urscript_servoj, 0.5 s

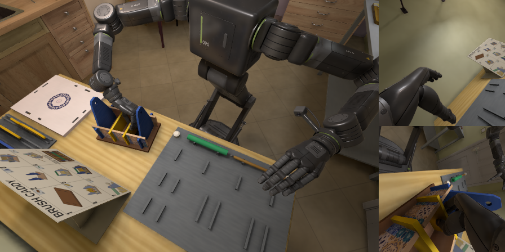R joints 83 44 -103 90 125 -49 -112, 470 -120 64, 39 24 -89, -61 79 -6, 2, tips 16 37 123, 21 55 126, 4 53 125, -13 49 121, -28 51 109. L joints 111 117 -113 123 119 -12 -40, 393 430 270, 68 -19 -71, -68 19 -71, 96, tips 15 12 123, 21 -104 125, 4 -105 125, -13 -106 122, -28 -104 102. Torso joints 346. Base. Camera 637 382 720, -42 -39 -82, -67 74 -1
servoj([1.4406, 0.7711, -1.7932, 1.5639, 2.1851, -0.8523, -1.9542]) # right
rq_move(249) # right
set_thumb([0.016, 0.037, 0.123]) # right
set_index([0.021, 0.055, 0.126]) # right
set_middle([0.004, 0.053, 0.125]) # right
set_ring([-0.013, 0.049, 0.121]) # right
set_little([-0.028, 0.051, 0.109]) # right
servoj([1.9343, 2.0463, -1.9724, 2.1554, 2.0819, -0.2036, -0.7024]) # left
rq_move(0) # left
set_thumb([0.015, 0.012, 0.123]) # left
set_index([0.021, -0.104, 0.125]) # left
set_middle([0.004, -0.105, 0.125]) # left
set_ring([-0.013, -0.106, 0.122]) # left
set_little([-0.028, -0.104, 0.102]) # left
set_torso([0.346])
set_base([0.000, 0.000, 0.0000])

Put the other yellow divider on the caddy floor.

servoj([1.4338, 0.7671, -1.7916, 1.5546, 2.1848, -0.8528, -1.9602]) # right
rq_move(240) # right
set_thumb([0.016, 0.036, 0.123]) # right
set_index([0.020, 0.058, 0.126]) # right
set_middle([0.004, 0.055, 0.125]) # right
set_ring([-0.013, 0.051, 0.122]) # right
set_little([-0.028, 0.054, 0.109]) # right
servoj([1.9338, 2.0451, -1.9727, 2.1549, 2.0817, -0.2028, -0.7020]) # left
set_index([0.021, -0.105, 0.125]) # left
set_base([0.000, 0.000, -0.0001])
